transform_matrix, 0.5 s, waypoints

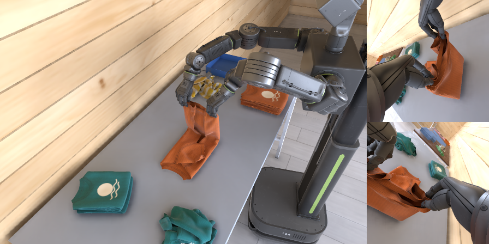R 609 115 203, 0 0 -100, 34 94 0, 0, tips 12 33 105, 18 45 106, 4 45 105, -11 39 102, -23 41 92. L 476 149 202, 0 0 -100, -87 -50 0, 0, tips 11 -35 105, 17 -44 106, 3 -46 106, -11 -38 103, -24 -40 92. Base. Camera 330 1030 981, 23 -69 -68, -96 -27 -5
right matrix: -0.940 0.341 0.003 0.609 0.341 0.940 0.002 0.115 -0.002 0.003 -1.000 0.203; gripper: 0.000; thumb: 0.012 0.033 0.105; index: 0.018 0.045 0.106; middle: 0.004 0.045 0.105; ring: -0.011 0.039 0.102; little: -0.023 0.041 0.092
left matrix: 0.501 -0.865 -0.002 0.476 -0.865 -0.501 0.000 0.149 -0.001 0.002 -1.000 0.202; gripper: 0.000; thumb: 0.011 -0.035 0.105; index: 0.017 -0.044 0.106; middle: 0.003 -0.046 0.106; ring: -0.011 -0.038 0.103; little: -0.024 -0.040 0.092
base: 0.000 0.000 0.000

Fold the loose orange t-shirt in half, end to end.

right matrix: -0.940 0.340 0.002 0.602 0.340 0.940 0.000 0.088 -0.002 0.001 -1.000 0.203; thumb: 0.017 0.068 0.086; index: 0.016 0.028 0.097; middle: 0.004 0.036 0.100; ring: -0.010 0.040 0.103; little: -0.024 0.041 0.092
left matrix: 0.501 -0.865 -0.002 0.469 -0.865 -0.501 0.000 0.123 -0.001 0.001 -1.000 0.203; thumb: 0.017 -0.069 0.085; index: 0.016 -0.025 0.097; middle: 0.004 -0.036 0.100; ring: -0.011 -0.039 0.102; little: -0.023 -0.041 0.092
base: 0.005 0.021 0.001
